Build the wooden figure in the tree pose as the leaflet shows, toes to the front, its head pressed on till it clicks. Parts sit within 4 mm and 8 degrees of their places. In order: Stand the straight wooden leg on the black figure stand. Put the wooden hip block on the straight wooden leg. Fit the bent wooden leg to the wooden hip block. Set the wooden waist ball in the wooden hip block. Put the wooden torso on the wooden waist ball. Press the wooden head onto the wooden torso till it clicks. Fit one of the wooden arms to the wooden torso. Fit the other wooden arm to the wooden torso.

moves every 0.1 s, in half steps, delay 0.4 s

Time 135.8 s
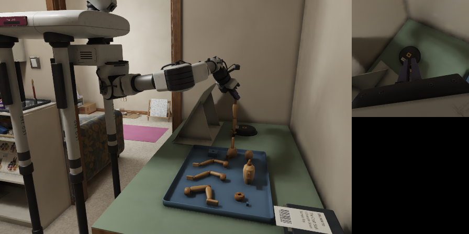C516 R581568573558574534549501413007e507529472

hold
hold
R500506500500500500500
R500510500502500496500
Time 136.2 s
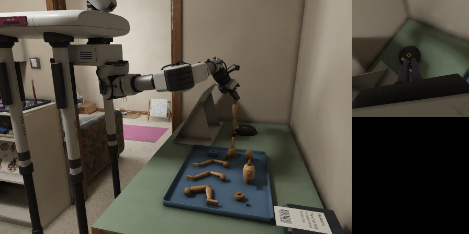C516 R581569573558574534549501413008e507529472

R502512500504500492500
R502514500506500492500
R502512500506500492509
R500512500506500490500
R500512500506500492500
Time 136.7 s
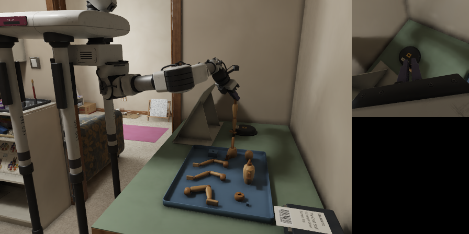C516 R581570573559573534550501413008e506530471

R500510502504500494500
hold
hold
R500504500502500500500
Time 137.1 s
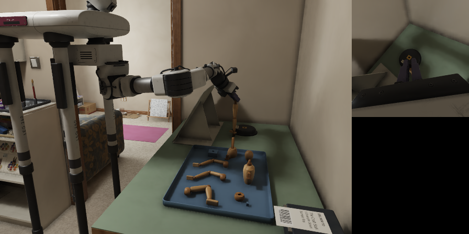C516 R581571573564567537550500413008e505534469

hold
hold
hold
R500502500500502502490
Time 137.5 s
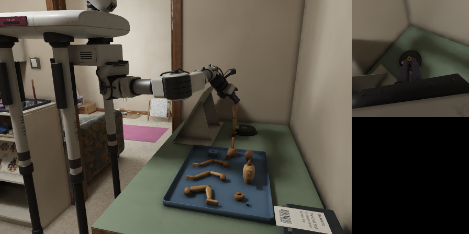C516 R581572574566565538550500413008e505536468

R502498498
R504482498500500500500
R508464498
R512456498502498496500e496476500
R516458500506494492500
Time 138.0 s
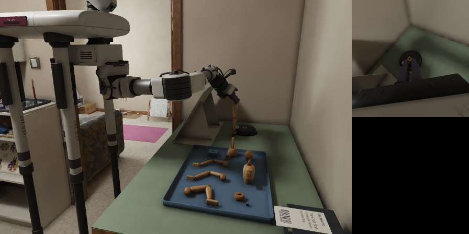C516 R581572574566564539550501413008e504536468

R518466500512490488500
R518472502516486484500
R520478504520484480500
R522482506522482478500
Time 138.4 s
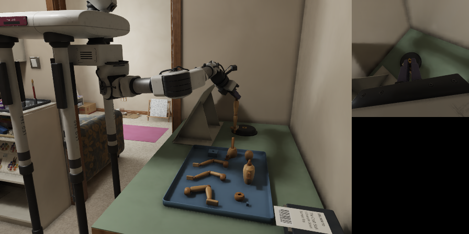C516 R582566573566564539550501413007e504533468

R522482504522482476500
R522482504522480476500
R520482504522480476500
R520482506522480476500
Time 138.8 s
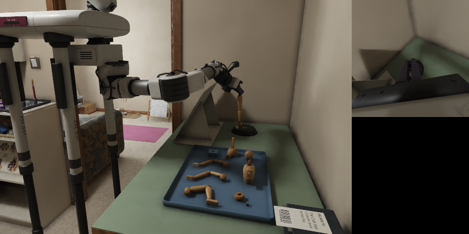C516 R586560574568552551558504418007e502538465

R518484506520480478500e496486496
R514488506516478480500
R510490508510478484500
R508494510506478488500e512370530
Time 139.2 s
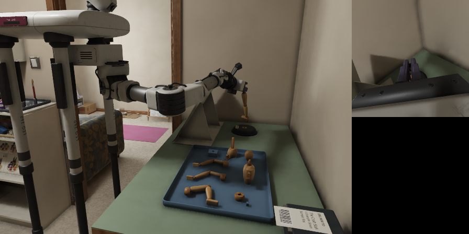C516 R590557575567532567569506428007e499548461

R502498514496478496500e514354554
R494506518488476502500
R490508520480478506500
R488512518474482510500e506400574
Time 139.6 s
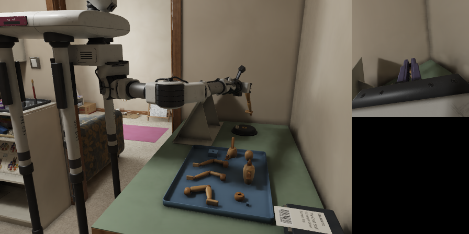C516 R594554576559514579580503440007e499538462

R488514516472486512500e502422564
R486514514474488512500e502452546
R486514514476488512500e504478528
R486514514476488512500e506494518
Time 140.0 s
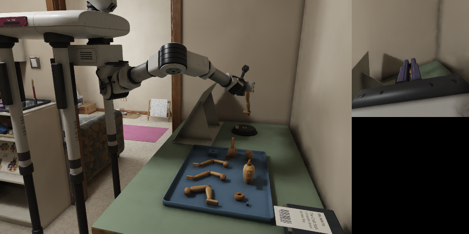C516 R593555579546519587588499453007e501510474

R486512514474488512500e508498516
R484514514472488512500e510498518
R486514512474488512500e512498520
R490512510478490510500e512498522
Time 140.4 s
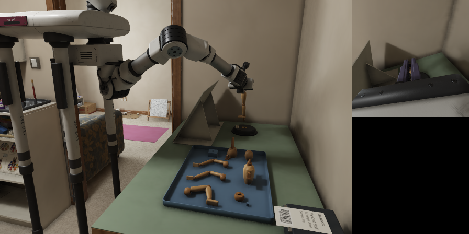C516 R590557582535539585592499462007e502499484

R492510506482494508500e510500518
R494506504488496506500e506500512
R496502502494498502500
hold
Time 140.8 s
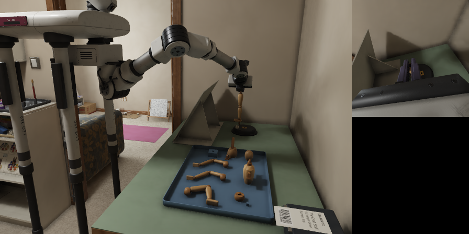C516 R587560585524557579595500470007e504499488

hold
hold
hold
R520502510e518520510
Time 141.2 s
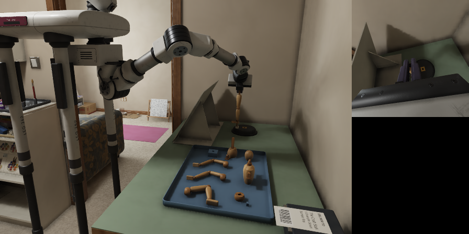C516 R586561586519565574596502473007e505499490

R542502522e532538518
R552504528500498500500e540548526
R550506526500500498500e536544526
R536510518e526538516
R520514510e516528506
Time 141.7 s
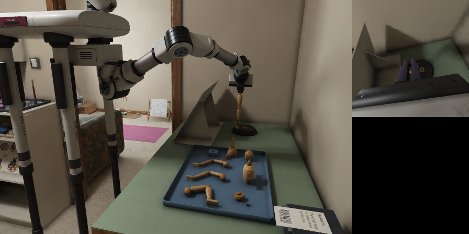C516 R588562587519565574596501473007e506500491

hold
R502504500
R500500500
hold
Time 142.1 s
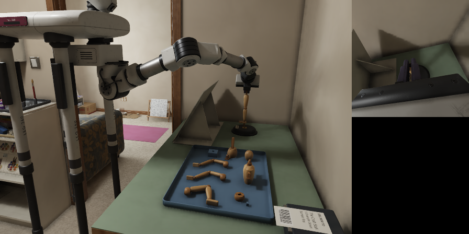C516 R597563592519565574597501474007e513509496

hold
R500502498
R498504498
R498506498
R500508500
R500510500
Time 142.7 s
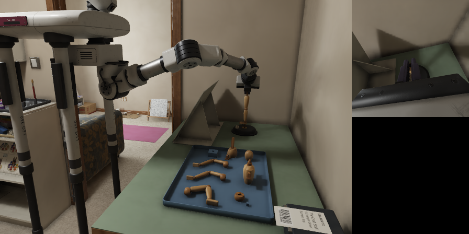C516 R598564592520565574596501474007e514511496

R500512500
hold
hold
hold
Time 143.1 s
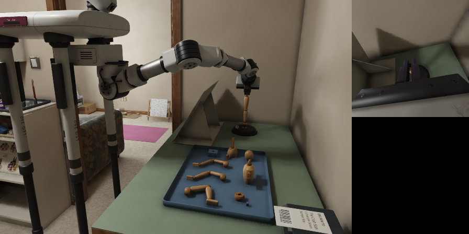C516 R598565592520564574596501474007e514511495

R500508500
R500516500
R500518500
R500512500
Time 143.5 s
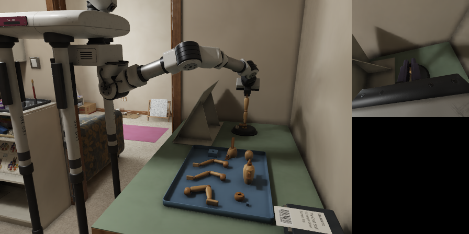C516 R598567592520564574596501474007e514512495

hold
hold
hold
R500506500500500500512
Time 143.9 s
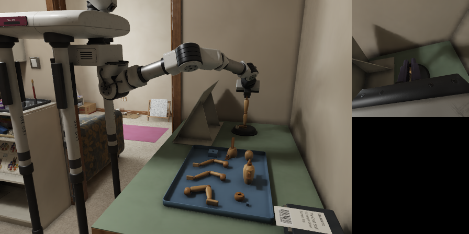C516 R598569592520564574596501474007e515513495

hold
hold
hold
hold
hold
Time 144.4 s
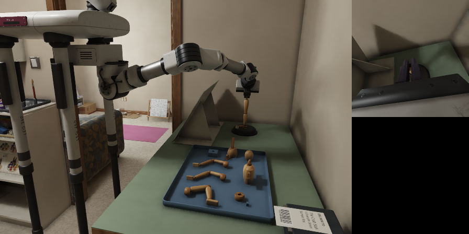C516 R597569592520564574596500474007e515513495

hold
hold
hold
R494484482
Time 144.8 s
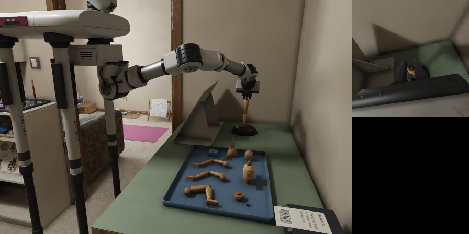C516 R598570592520564574596501474019e515514495

R488470462
R484470446500502500500e472488452
R478484442500504500503e470500442
R472500434500506500500e464504434
R466512426500510500500e458508426
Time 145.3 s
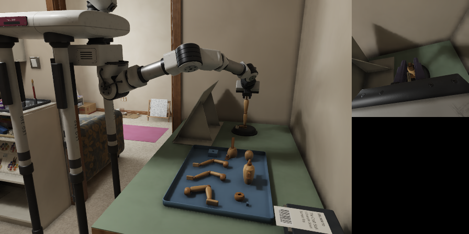C516 R597569591520564574596501474019e514513494

R462522414500512500500
R458526406500512502500
R454530400498514502500
R454528402498514500504
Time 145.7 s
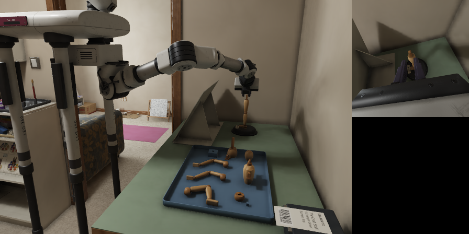C516 R593566579522564573596500471019e508512483

R454528402500514500500
R454528402500512502500
R454530400500514502500
R454530402500514500500e422500454
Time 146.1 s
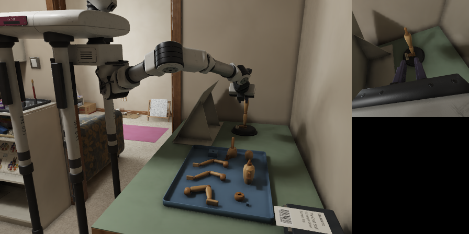C516 R585571560528565571593501462022e496511467

R454532402500514500500
R454534402498514502504
R456540404498514502500
R458546408500514500506
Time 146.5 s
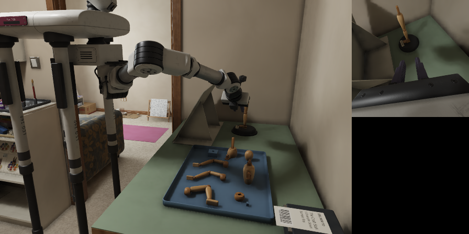C516 R575577540535565567588501453026e480512455

R460552414500514500500
R464554422500512502500
R472546440498510502500
R480538458498508500500
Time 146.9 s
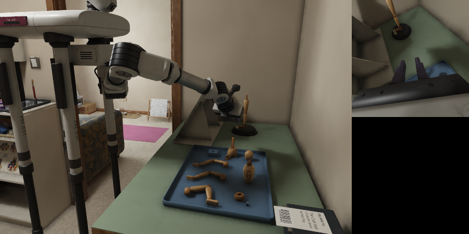C516 R566584520542566563583501444026e464513447

R490522478
R496508492500502500500
hold
R500500500
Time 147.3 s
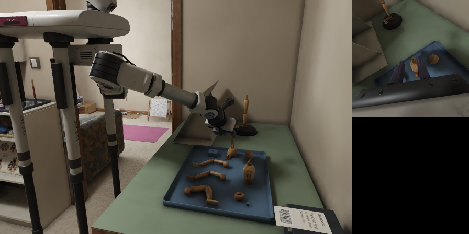C516 R559594504547566559578501437032e453519442

hold
hold
R512516514
R524530528
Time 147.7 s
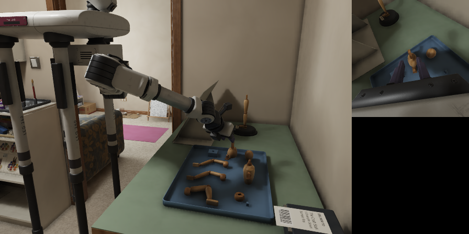C516 R557597501548566557576500435032e450520441

R530540536
R528538532
R522530526
R514520518
R508510508
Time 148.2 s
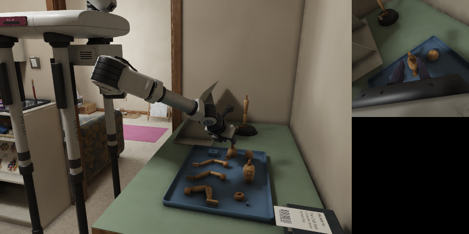C516 R560601505548566558576500435032e454522441

hold
hold
R500500500500500500468
hold
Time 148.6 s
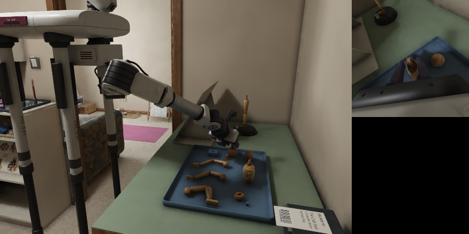C516 R564606509548566558576500435032e463525443

hold
hold
hold
hold
hold
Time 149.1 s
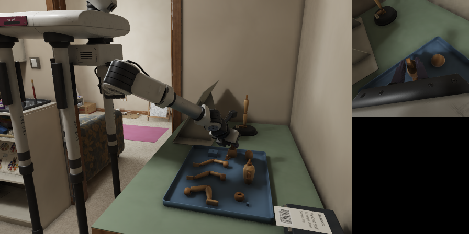C516 R565606510548566557576500435019e463525443

hold
R500478502
R502456508500498500500
R506446522500496500500
R510452538500494500500
R516452558500490502500e536462526
R522448576500488500500
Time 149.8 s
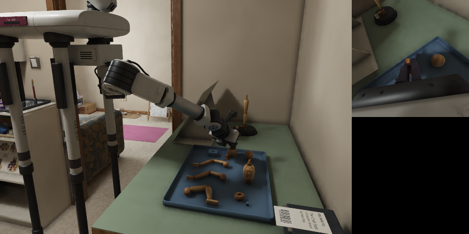C516 R565605510548566557576500435007e463524443

R526444590500486500500
R526440596500486500500
R526438596500484500500
R526438596500484500500e554488536
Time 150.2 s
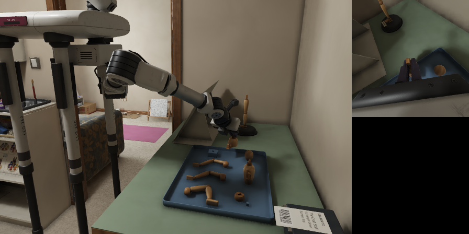C516 R567595517546566559579501439007e466517446

R528438596502484500500e556510530
R528438596502486500500e556522528
R528440596500486500500e558516536
R526440596500486500500e562516542
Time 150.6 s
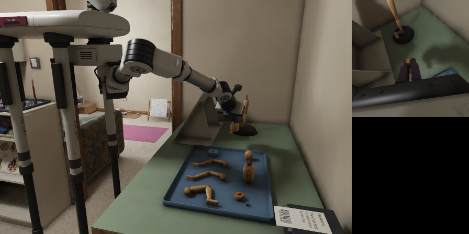C516 R572583536539567563585501447007e477509454

R526438598500484500500e562508550
R526438596500486498500
R526442592500486498500
R524446584502486500500
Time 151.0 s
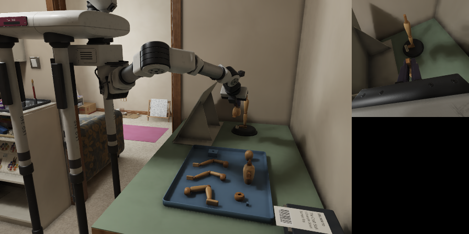C516 R577570555532567568590501457007e489512461

R520456568502490500500
R514468550500492500500
R506482526
hold
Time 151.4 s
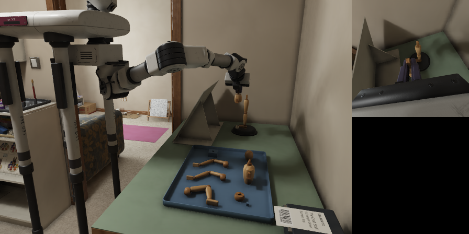C516 R582558575525567570594501466007e501512473

hold
hold
hold
R522502504
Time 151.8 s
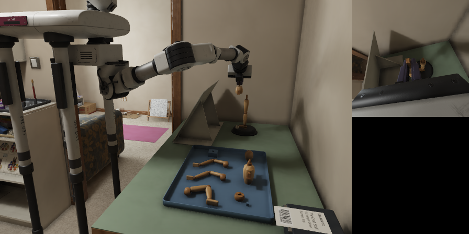C516 R585551586520567572596501473007e507512481

R542504508
R552508512
R548508512502502500500
R532510508
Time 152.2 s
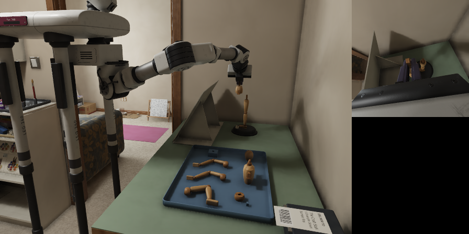C516 R585551586520567572596501472007e507512481

R518512502
R506510500
R502504500
hold
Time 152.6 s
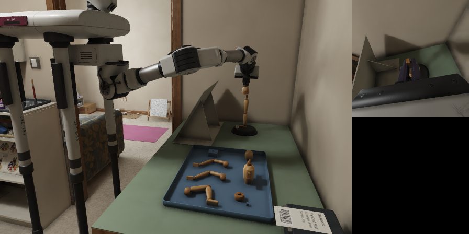C516 R595552588520566572596502472007e513516487

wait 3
R500502498
R500506498
R500508498500498500500
R500510500
R500508500
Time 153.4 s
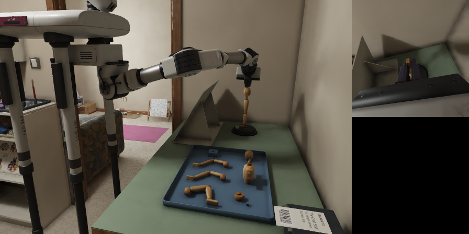C516 R596554589520566573596501472007e514518489

R498506500
hold
R500500500
hold
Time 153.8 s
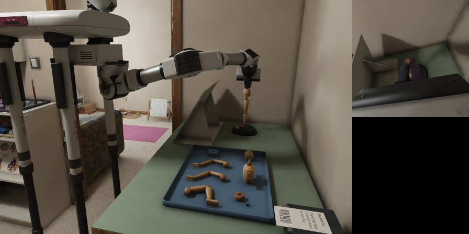C516 R596555588520566573596501473007e514519488

R500502500
R500514500
R500524500
R500526500
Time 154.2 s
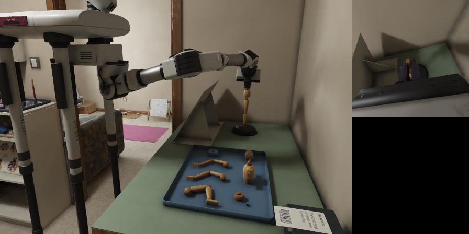C516 R596556588520566573596501473007e514519488

R500520500
hold
R500504500
hold
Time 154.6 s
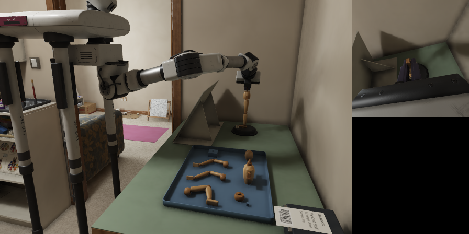C516 R596559588520566573596501473007e514520488

hold
R500502500498500500512
hold
hold
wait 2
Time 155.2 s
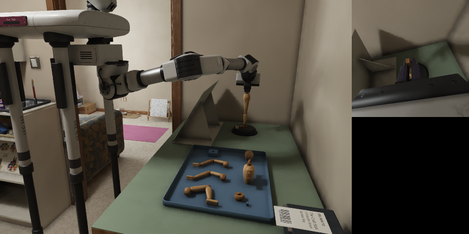C516 R596561588520566573596501473007e515522488

hold
hold
hold
hold
